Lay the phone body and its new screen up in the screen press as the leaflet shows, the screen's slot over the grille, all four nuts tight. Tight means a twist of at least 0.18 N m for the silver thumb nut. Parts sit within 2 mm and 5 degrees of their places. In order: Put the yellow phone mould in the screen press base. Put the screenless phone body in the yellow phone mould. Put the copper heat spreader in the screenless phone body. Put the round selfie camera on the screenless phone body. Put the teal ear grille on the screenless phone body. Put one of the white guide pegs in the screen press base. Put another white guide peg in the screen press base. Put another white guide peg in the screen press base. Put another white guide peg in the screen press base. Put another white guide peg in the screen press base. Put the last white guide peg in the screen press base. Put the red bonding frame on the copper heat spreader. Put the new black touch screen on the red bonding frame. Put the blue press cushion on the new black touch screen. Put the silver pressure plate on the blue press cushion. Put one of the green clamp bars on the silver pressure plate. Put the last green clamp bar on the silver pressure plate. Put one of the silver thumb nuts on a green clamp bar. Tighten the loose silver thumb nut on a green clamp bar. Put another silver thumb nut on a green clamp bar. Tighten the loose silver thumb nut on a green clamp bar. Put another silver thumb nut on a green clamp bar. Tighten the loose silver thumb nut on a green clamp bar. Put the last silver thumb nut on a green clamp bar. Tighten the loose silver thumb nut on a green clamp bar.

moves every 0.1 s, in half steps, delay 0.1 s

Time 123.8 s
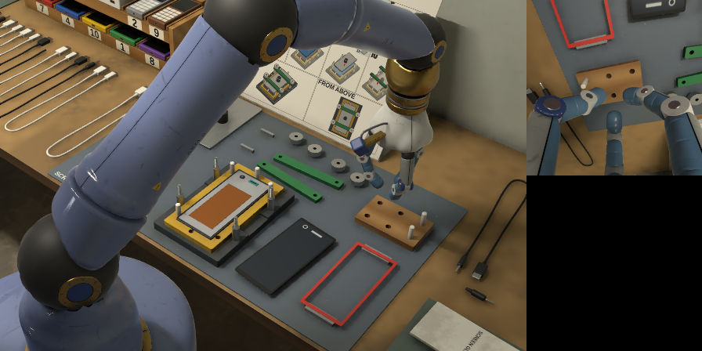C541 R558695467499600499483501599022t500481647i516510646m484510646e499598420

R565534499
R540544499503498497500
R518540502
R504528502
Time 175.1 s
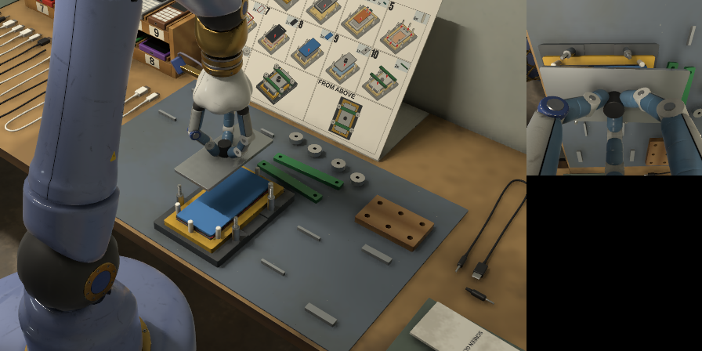C541 R490690482501600501593499536015t500485646i512508646m487509646e464582420

R501548469499502501500
R500544486
R500530494
Ri464478466m537478465
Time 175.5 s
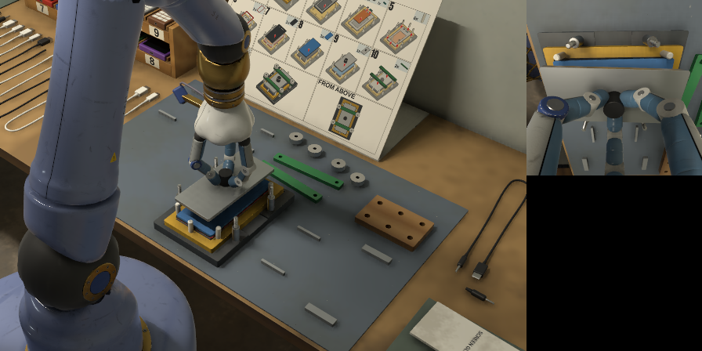C541 R491699476500600500594500535015t500485646i512508646m487509646e465582419

R500504500
hold
hold
R499506499500498500500
R497512500500496500500
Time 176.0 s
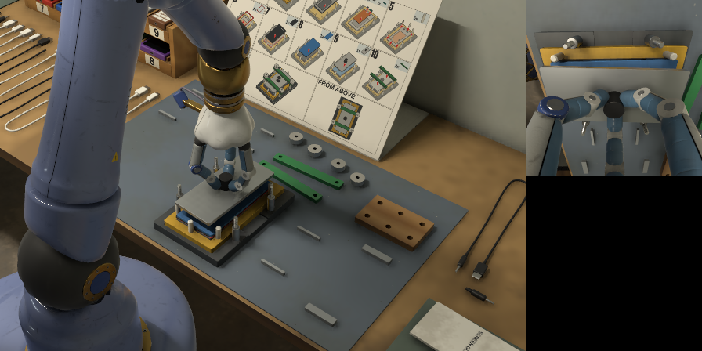C541 R491700476500600500594500535015t500485646i512508646m487509646e466583420

R497514500500496500500
R500514500
R501514499
R500514500
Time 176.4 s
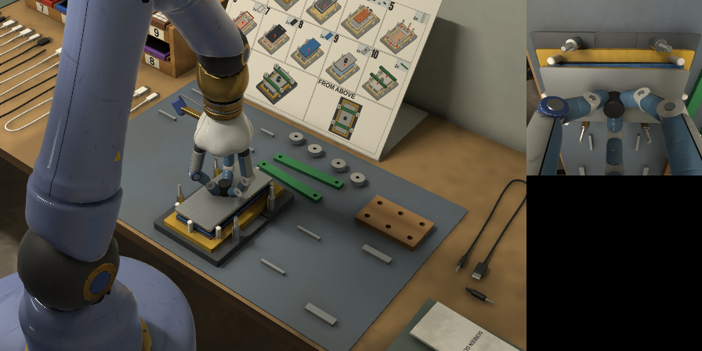C541 R490703476500600500593500537015t500485646i512508646m487509646e467583422

hold
R500502500
hold
hold
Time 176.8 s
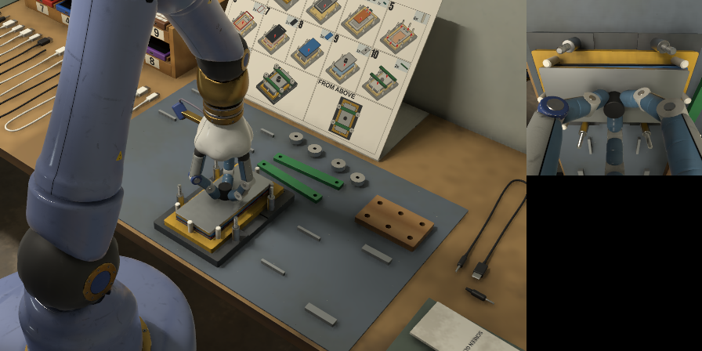C541 R490705476500600500593500537015t500485646i512508646m487509646e468584423

R500500500t500524485i471483477m530482476
Rt500509496i489493494m511493494
Rt500499500i500500501m500500501
Rt500499500i501500500m499500500
Rt500499500i501501500m499501500
Rt500499499i501501499m499501499
Rt500496499i504502499m497502499
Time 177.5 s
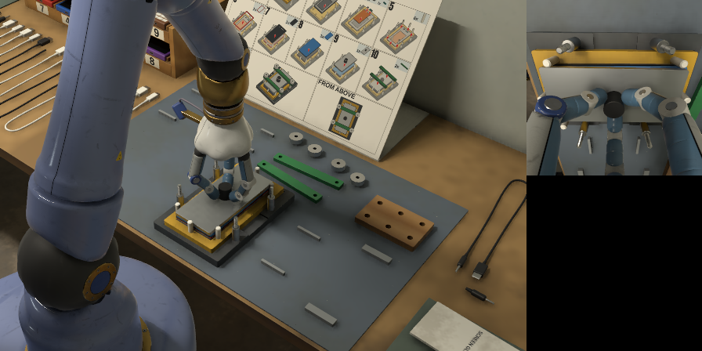C541 R490705476500600500593500537019t500482646i514510647m485510647e468584423

Rt500494500i505502500m496502500
Rt500496501m497501500
hold
R500498500
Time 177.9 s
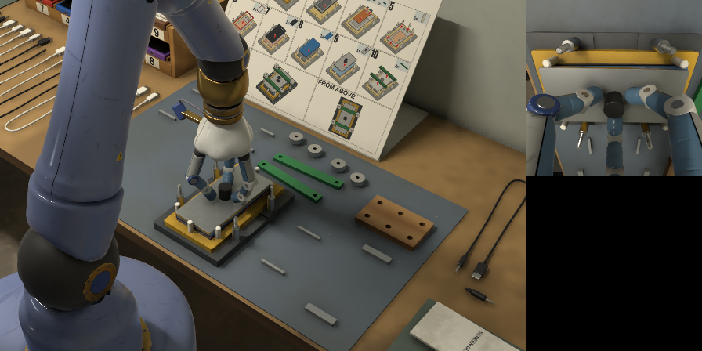C541 R490705476500600500593500537029t500477646i519512646m481512646e468584423

R500490500i501500500
R500482500
R500474500
R500470500
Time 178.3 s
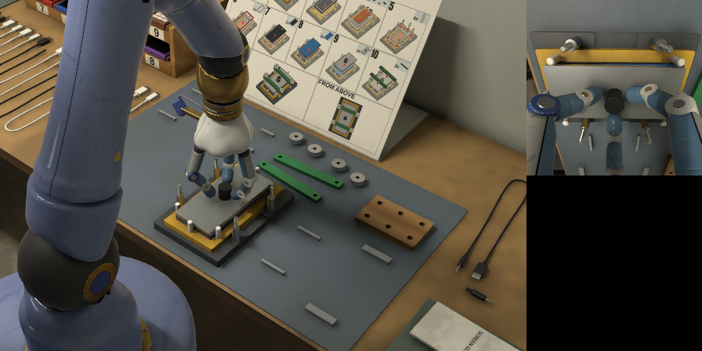C541 R490703476500600500593500537030t500477646i520512646m481512646e467583422

R500474500
R500482500
R500490500
hold
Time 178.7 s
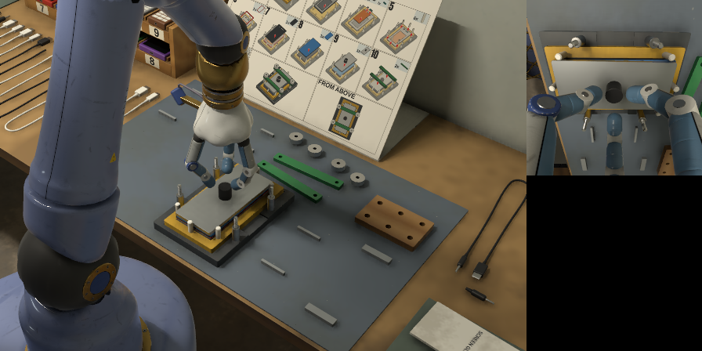C541 R490698476500600500593499537030t500477646i520512646m481512646e465582419

hold
hold
R504486502500502500500
R512476508500504500500
R530478521500512500500
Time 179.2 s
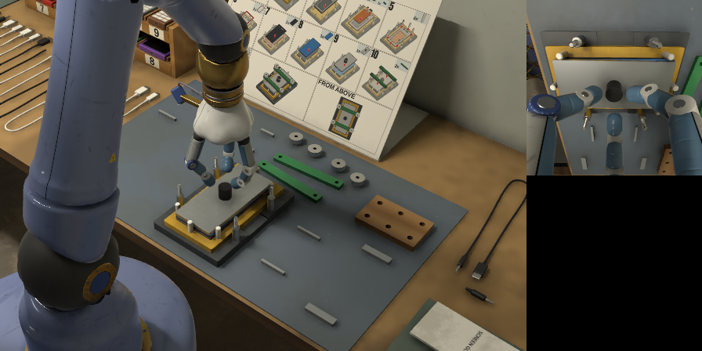C541 R491697476500600500593500536030t500477646i520512646m481512646e464582419

R548490537500520500500e533514524
R566504550500526500500
R579512558500530500500
R583518562500532500500
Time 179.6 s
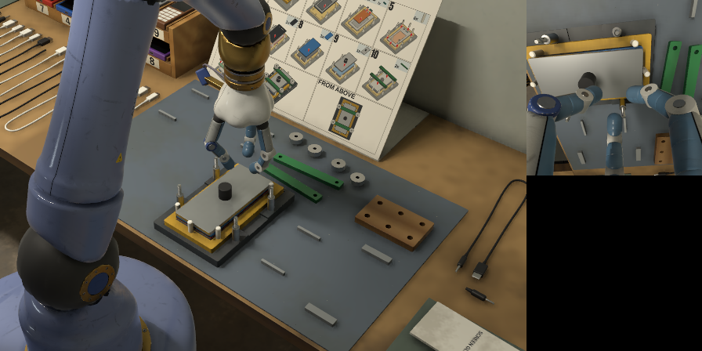C541 R498694481500600500596500527030t500477646i520512646m481512646e470584423

R583520562501534499500
R579526561501532499500
R570534555501528499500
R554544540501520499500
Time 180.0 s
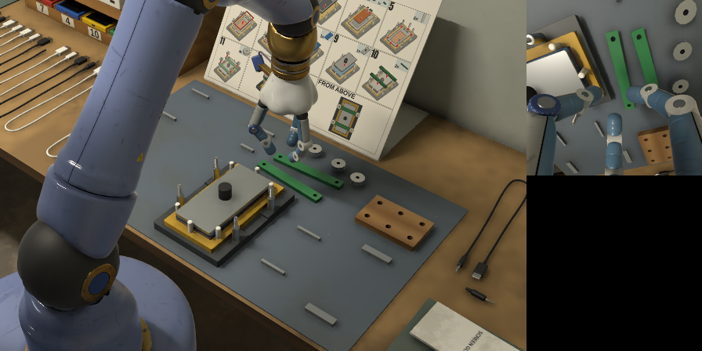C541 R515698494500600499600500503030t500477646i520512646m481512646e481594436

R532550525503512497500
R514542512503506497500
R504530504
R501514501
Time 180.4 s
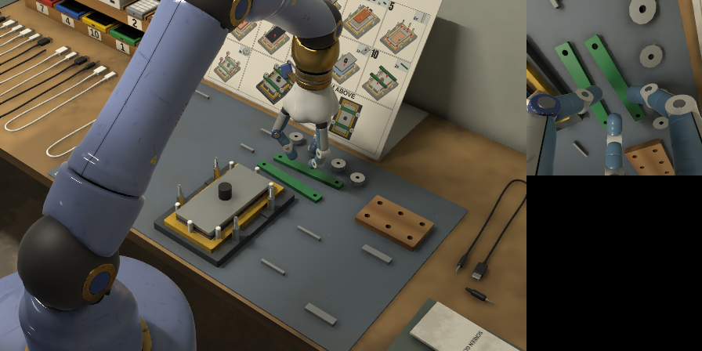C541 R525708501500600500600500490030t500477646i520512646m481512646e487603443

R500506500
hold
hold
R500510500
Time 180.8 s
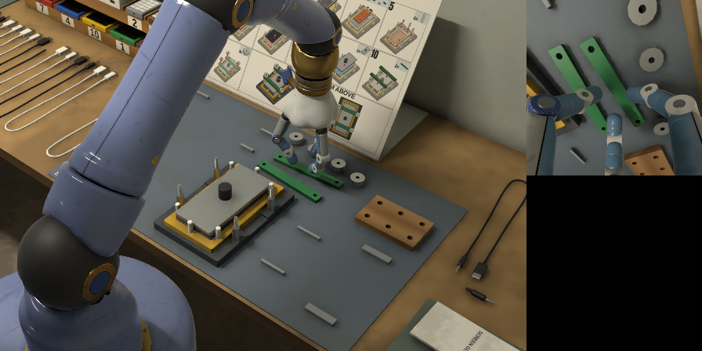C541 R525710501501600500599499490030t500477646i520512646m481512646e488604444

R500520500
R500524500
R500520500499502499500
R500512500
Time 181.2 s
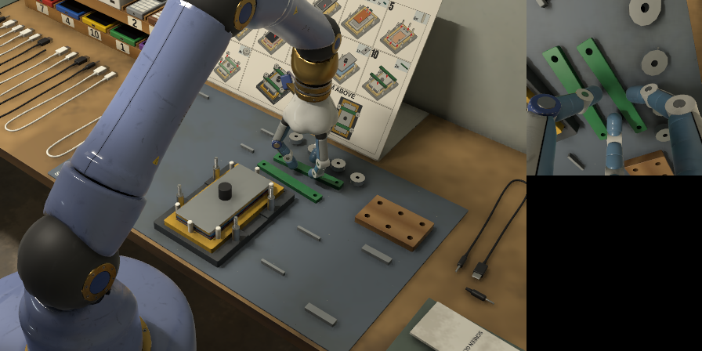C541 R525713501501600500600499490030t500477646i520512646m481512646e488605445

R500504500500500500500
hold
hold
Rt500502500i498499500m501499500
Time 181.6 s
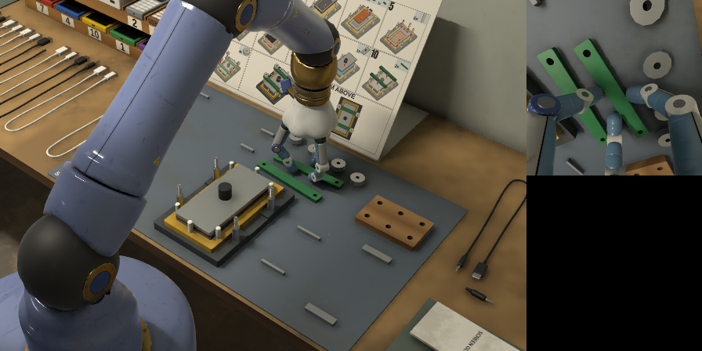C541 R525715501501600500599499490030t500477646i520512646m481512646e488606445

Rt500505500i496498500m503498500
Ri496498500
Rt500505500i496497500m503498500
Rt500505500i500499500m503498500
Rt500505500i501500500m503498501
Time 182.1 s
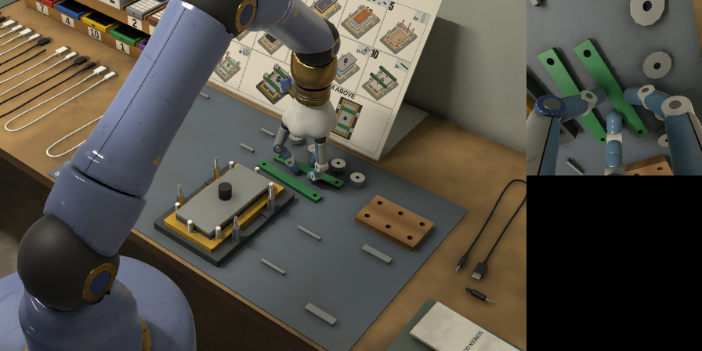C541 R525715501501600500599499490023t500482647i517510647m483510646e488606445

Rt500506500m504498501
Rt500506499m504498500
Rt500506499m506497499
Rt500506499m506497499
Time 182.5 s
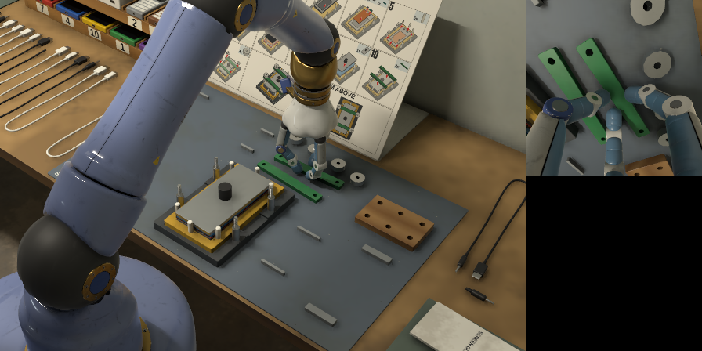C541 R525715501501600500599499490018t500487647i519511647m487508647e488606445

Rt500505500
Rt500505500m505498500
Rt500505500m505498500
Rt500505499m506497499
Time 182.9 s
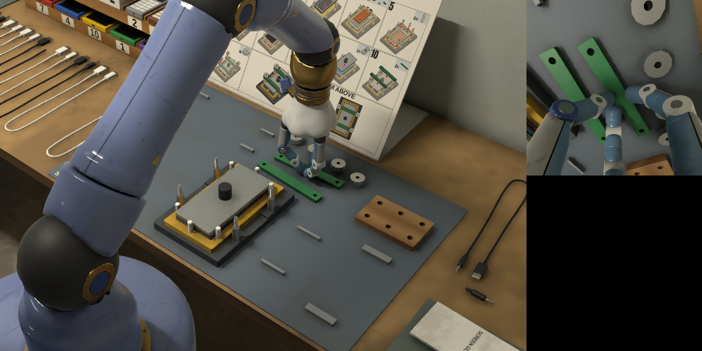C541 R525714501501600500599499490012t500491648i519511647m491505647e488606445

Rt500505497i494496497m506497496
Rt500507496i491495496m508496495
Rt500508496i491495496m508496495
Ri491495497m509496495
Rt500509495i490494496m511495494
Rt500510494i489494495m512494493
Rt500511494i488493494m513494492
R501502501t500512494i487492494m513493492
R501490501t500513493i485492493m514493491
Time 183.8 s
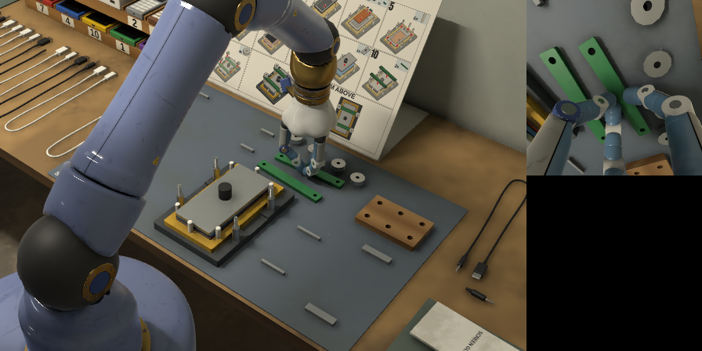C541 R525714501501600500599499490007t500493647i517510646m493503647e488605445

R499476499i484491493m515492490
R489454491t500513492i483490491m516491489
R475438482501502499500t500512493i484490491m515492490
R454440472t500513493i483490491m516491490
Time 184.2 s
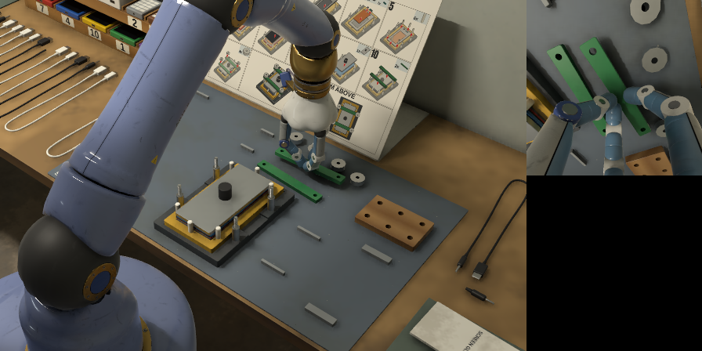C541 R525709501501600500599499490006t500495646i517510647m493503647e487603443

R436448458501504499500t500514492i481489489m518490488
R425454452501504499500t500516491i479488488m519489486
R422456449501504499500t500517490i479487487m520489485
R427464451501504499500
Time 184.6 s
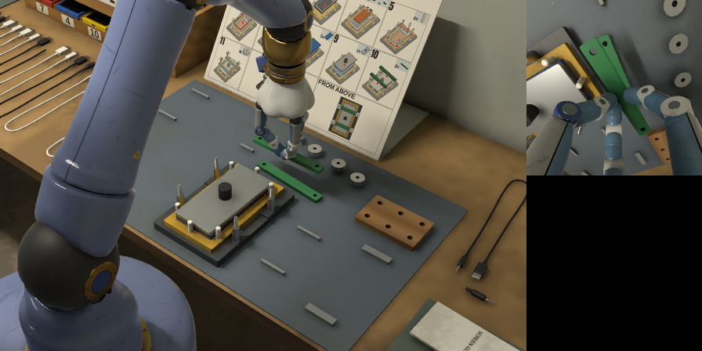C541 R513698493503600502599498487006t500495646i517511647m494503647e476591433

R432472454501504499500
R446490463
R458508473500502500500
R478520485t500514492i481488489m518490488
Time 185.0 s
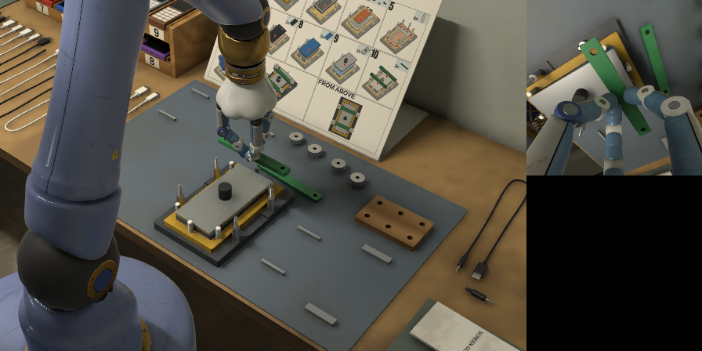C541 R500692485504600504599496485006t500495646i517511647m494503646e465583423

R490522493t500512493i484490491m515492490
R497514497
hold
hold
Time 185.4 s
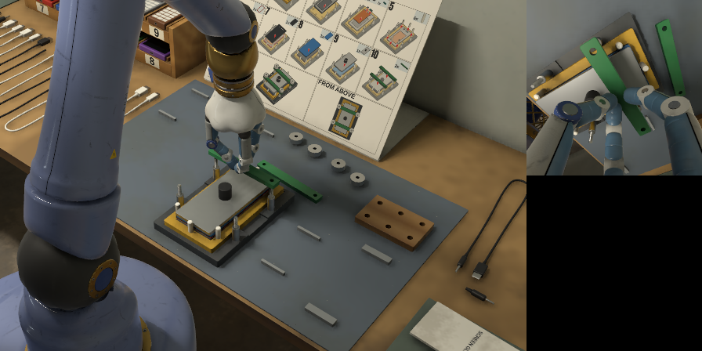C541 R496696482504600504599496484006t500495646i517511647m494503646e465583423

hold
R501506504501500501500
R500512506
R500514506
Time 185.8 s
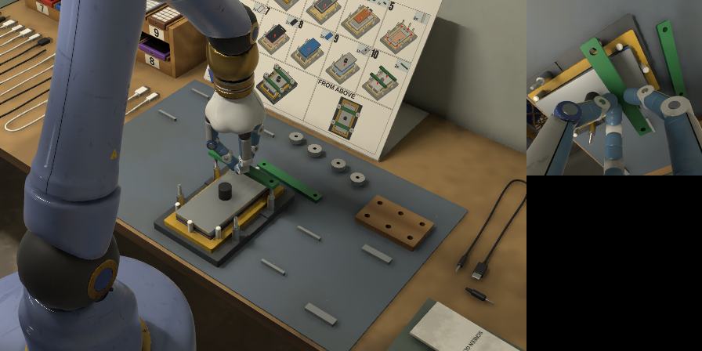C541 R496697483504600504599497484006t500495646i517511647m494503646e465583423

R499512501
R500516500
R500520500
R500518500
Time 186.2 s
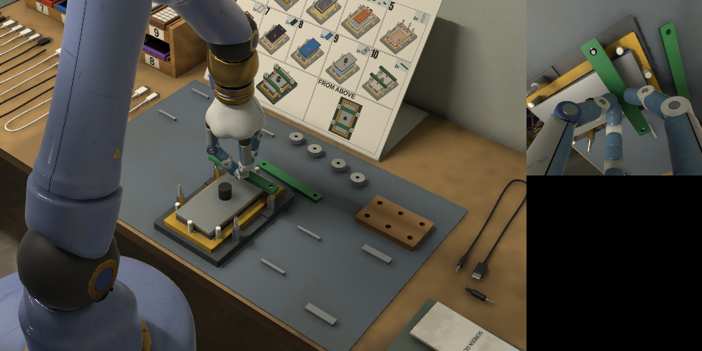C541 R496701483504600504599497484006t500495646i517511647m494503647e466584425

R500514500
R500510500
hold
hold
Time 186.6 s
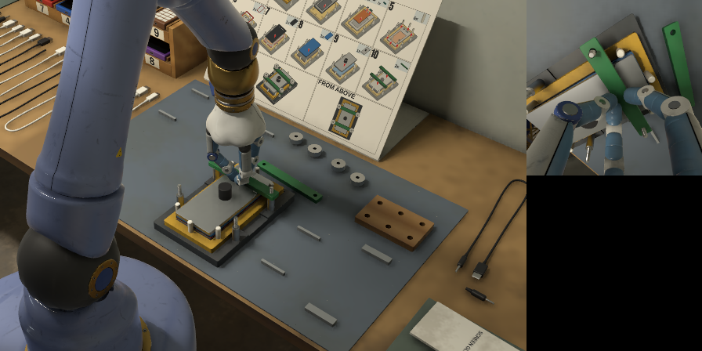C541 R496704483504600504599497484006t500495646i517511647m494503647e467585427

hold
Rt500509495i486491493m512493492
Rt500499498i492495496m503499496
Rt500487500i499499499m491505500
Rt500484500i502500499m488507500
Rt500487501i503501500m489507501
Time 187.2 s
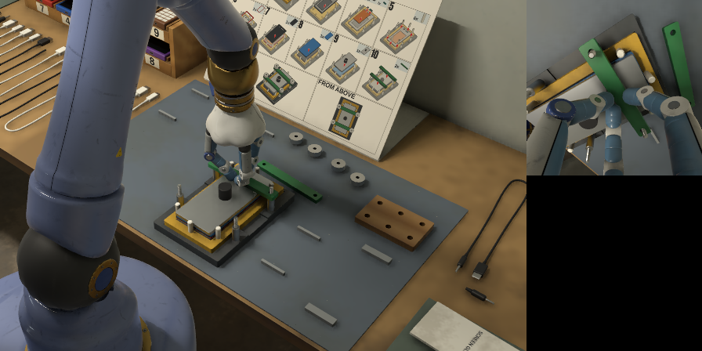C541 R496703483504600504599497484013t500487646i516510647m490505645e467585427

Rm494504501
hold
hold
R500492500
R500478500
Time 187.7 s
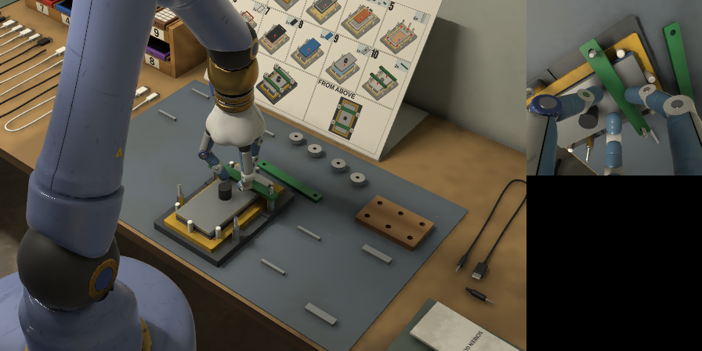C541 R496703483504600504599497484028t500478647i519511646m481510647e467585427

R500470500
R500470500
R500478500
hold
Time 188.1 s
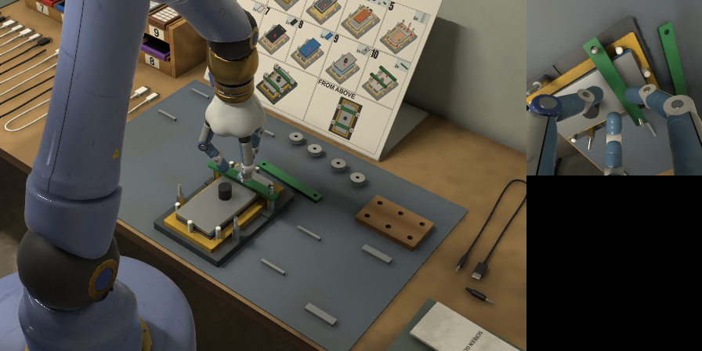C541 R496698483504600504599497484028t500478647i519511647m481511647e466584424

hold
hold
R511496506500486500500t500502499i497498499m503499499
R525494515497468500500t500509496i489494495m511494495
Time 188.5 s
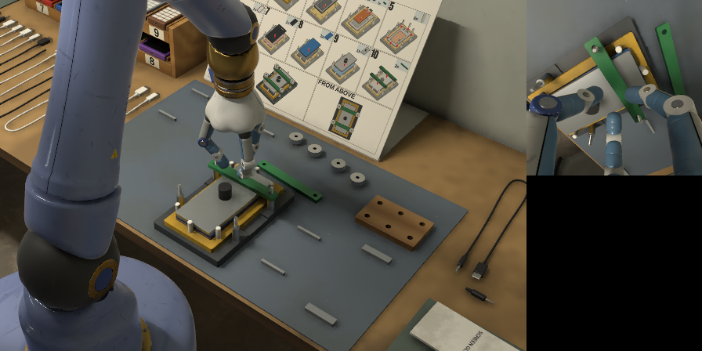C541 R496697483504600504599497484028t500478647i519511647m481511647e465583423

R546502528494446500500t500503499i497498499m504498499e543520523
R562512538494426500500t500508497i490494495m510494495
R575522545496412501500t500496503i505503503m495503503
R578530548496408501500t500496502
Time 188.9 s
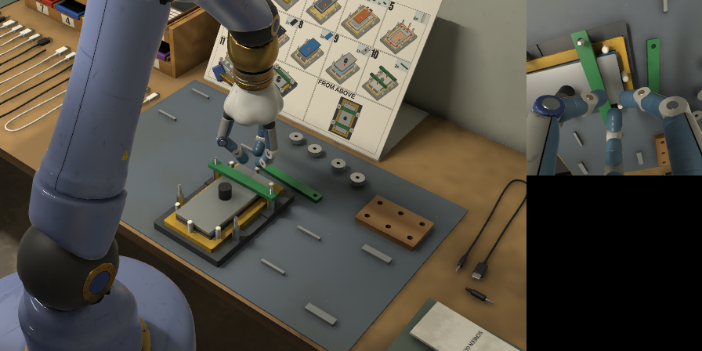C541 R504697488502600502598497520012t500484644i512507644m489507644e473587428

R564542539497424500500
R544548527500446500500
R521542513500470500500
R508532506
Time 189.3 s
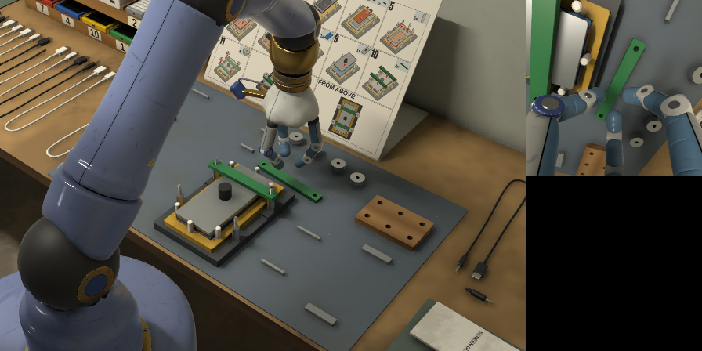C541 R517706496500600500573500568023t500480646i517510647m484510647e487597436

R501516501501498499500
hold
hold
hold
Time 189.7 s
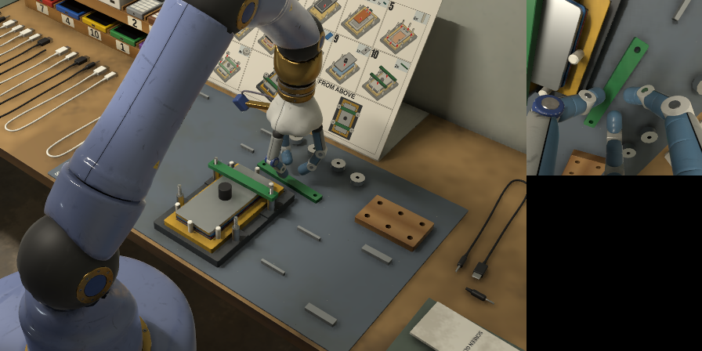C541 R518710497500600500569500572023t500480646i517510647m483510647e489600437

R501510499
R501520499
R500524500
R499520501
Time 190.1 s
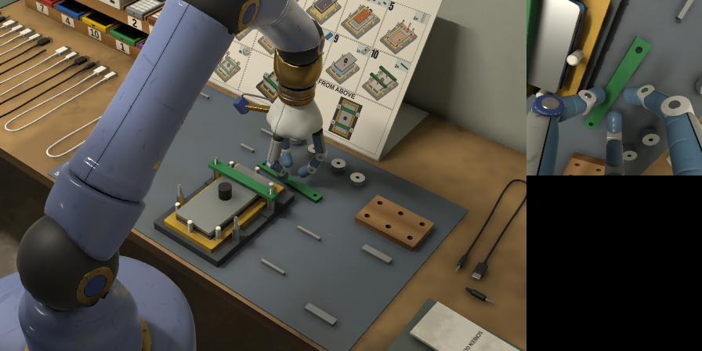C541 R519712496500600500570500572023t500480646i517510647m483510647e489601438

R499512499
R500504500
Rm499500500
hold
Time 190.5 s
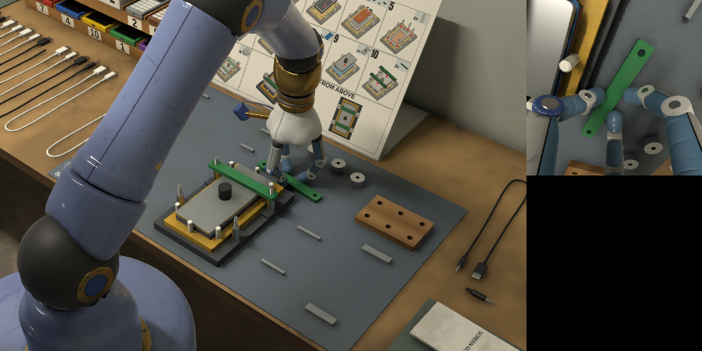C541 R519715497500600500570500572024t500480646i517510647m483510647e490602439

Rt500502500i497498500m503498500
Rt500504500i496497500m505497500
Rt500499500i495497500
Rt500499500i495497499m505496499
Ri495496499m505496499
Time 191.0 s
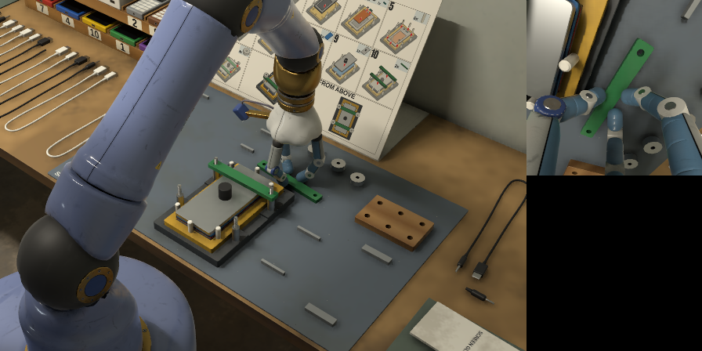C541 R519715497501600500570500572019t500480647i514509647m487509647e490602439

Ri495496500m505496500
Rm505496500
R499502499i495496500m505496500
Ri494496499m506495499
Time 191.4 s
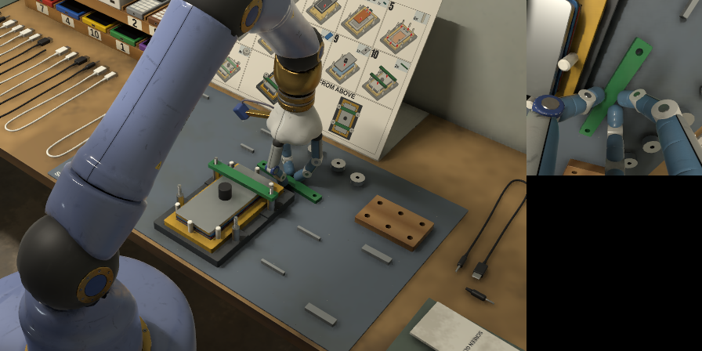C541 R519714497501600500570500572013t500479647i510507648m491507648e490602439

Rt500503499i495496497m505495497
Rt500507497i493494494m508494494
hold
Rt500507498i491494495m508493495
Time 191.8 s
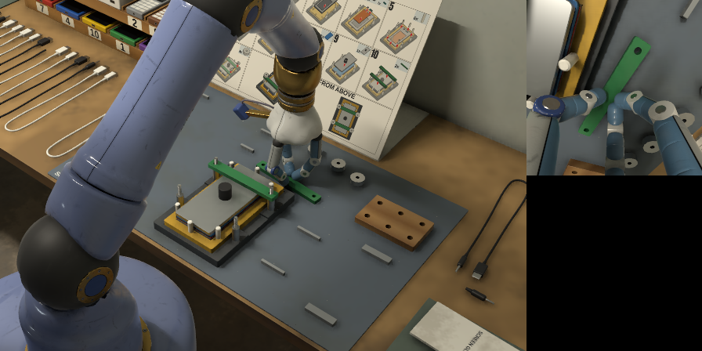C541 R519714497501600500570500572006t500483645i507504646m494505647e490602439

Rt500506498i491494495m509493494
Rt500507498i489493494m510493494
R499500499t500508497i488492493m511492493
R499488499i488492492m512491492
R499470499t500509496i487491491m513491491
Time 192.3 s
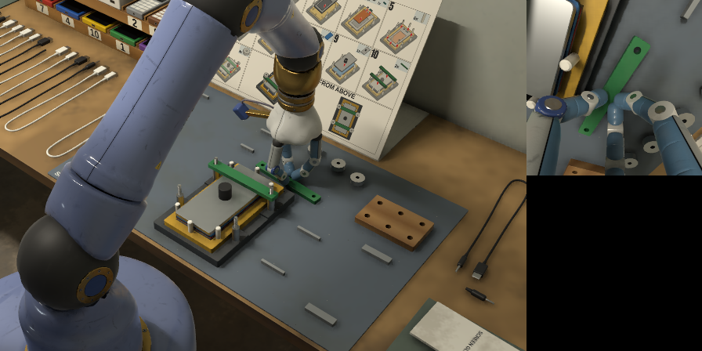C541 R519714497500600500570500572005t500483646i506505647m494505647e490602439

R497446497t500511495i486491490m514491490
R490428493t500512494i485491489m515491489
R471428475497498500500t500513494i484491489m516490489
R450438459496496501500t500514493i483490488m517490488
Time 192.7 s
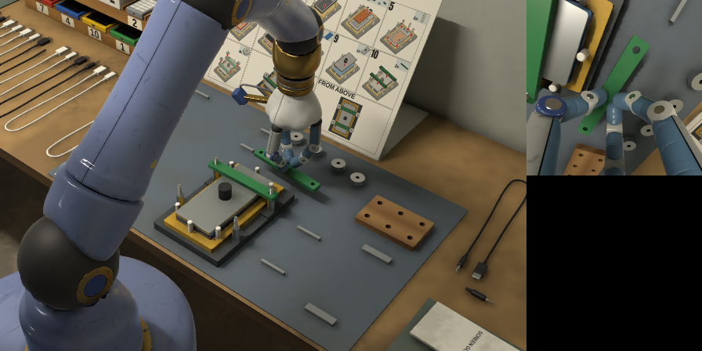C541 R517704496501600500570499572005t500482646i506504646m495504646e486597435

R435450445497494503500t500515493m518489487
R427462437496494504500t500516492i481489486m519489486
R422466434496494504500
R420468435496494504500
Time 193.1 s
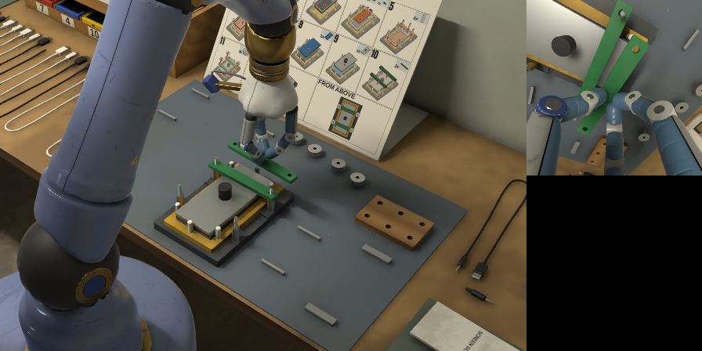C541 R505694485500600498567501574005t500482647i506503646m495503646e476587425

R427478439496494504500
R438492446496496504500
R455516460
R470534473497498503500
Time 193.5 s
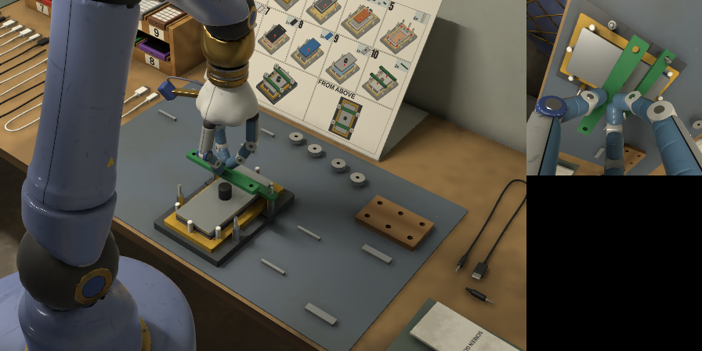C541 R491689474498600497564504577004t500482647i506503646m495503646e463580414

R483538488
R493528496
R497516497
hold
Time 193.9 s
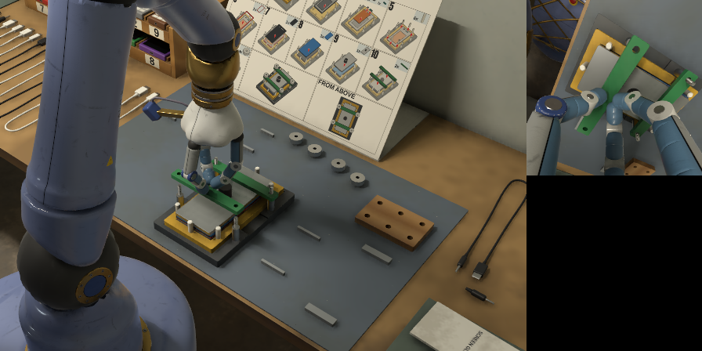C541 R485696470497600495563506577004t500482647i506503646m495503646e464581415

hold
hold
R501506501
R500514500503498500500
R500516500
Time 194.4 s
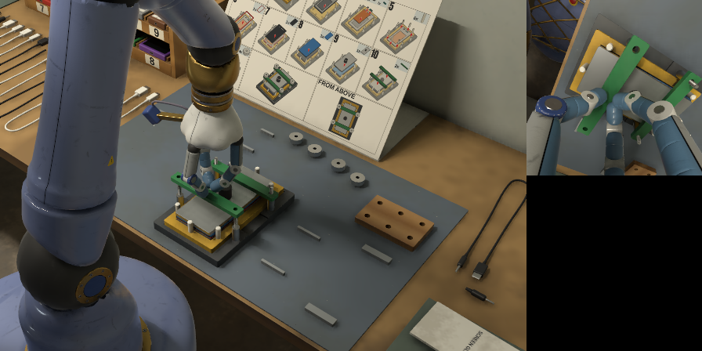C541 R485697469497600495563506577004t500482647i506503646m495503646e464581415

R499514499500500500500
R500516500
R500518500
R500518500
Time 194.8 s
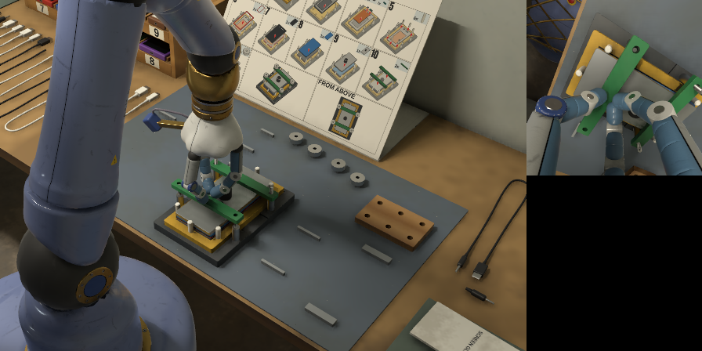C541 R485700470497600496563505578004t500482647i505503646m495503646e466582417

R500516500
hold
R500502500
hold
